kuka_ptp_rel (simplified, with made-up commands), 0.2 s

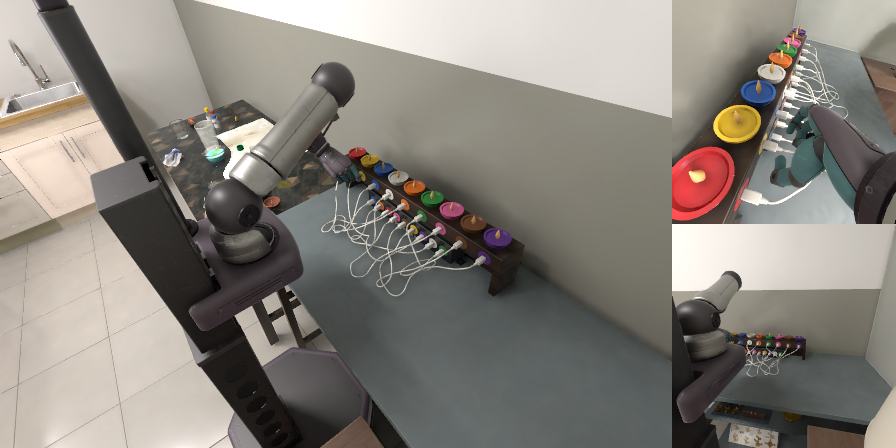R joints -12 67 50 91 96 -92 14, 507 229 122, 45 -2 -89, -5 -100 0, 23, tips 16 20 107, 16 74 107, 6 44 73, -10 40 61, -21 39 57. Torso joints 777. Base. Camera -40 -634 801, 35 67 -65, 82 -55 -13

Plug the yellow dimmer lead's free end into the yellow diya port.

PTP_REL {A1 2.99, A2 -5.26, A3 2.65, A4 8.60, A5 2.52, A6 -0.34, A7 3.01}
GRIP(25.1)
SET_middle({middle_x 0.0, middle_y -0.1, middle_z 1.0})
SET_ring({ring_x 0.1, ring_y -0.1, ring_z 1.4})
SET_little({little_x -0.5, little_y 0.3, little_z 1.1})
SET_base({forward -0.3, left -0.1, turn_left 0.02})
